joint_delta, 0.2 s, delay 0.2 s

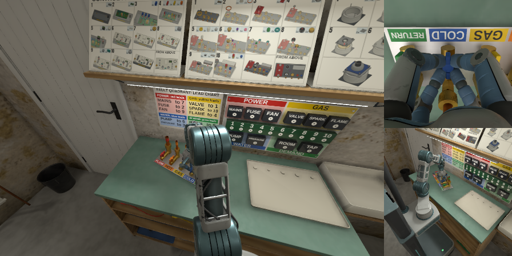R joints -57 36 23 108 0 49 -4, 502 270 65, 0 0 -100, 91 42 0, 12, tips 0 -16 156, 16 0 157, 0 16 156, -16 0 157. Torso joints 549. Base. Camera 25 180 735, 78 15 -61, 19 -98 0

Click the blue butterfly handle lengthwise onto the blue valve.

R501498513501500486501488t500512494i479500487m500480488r521500487 B500500500
